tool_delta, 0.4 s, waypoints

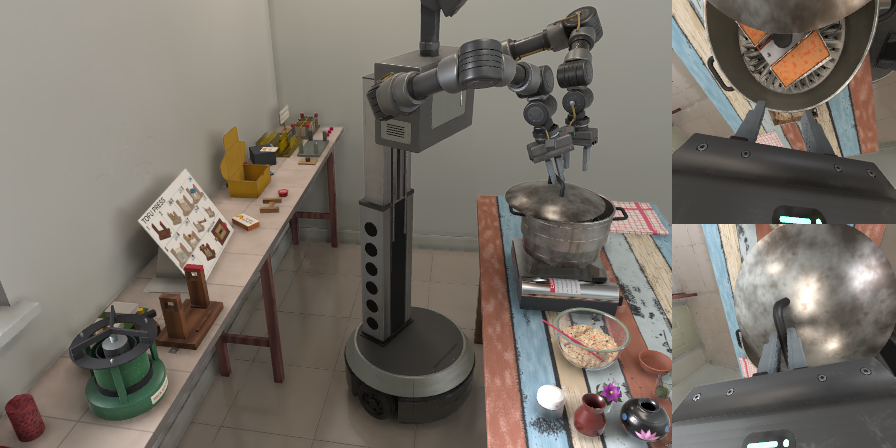R 601 628 1420, 32 94 -10, -95 32 -2, 11. L 731 670 1608, 9 99 -9, -66 13 74, 50. Base. Camera 1794, -2 46 89, 100 4 0

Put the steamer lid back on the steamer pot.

R413431523502496489489 L388542476517497468500 B500500500
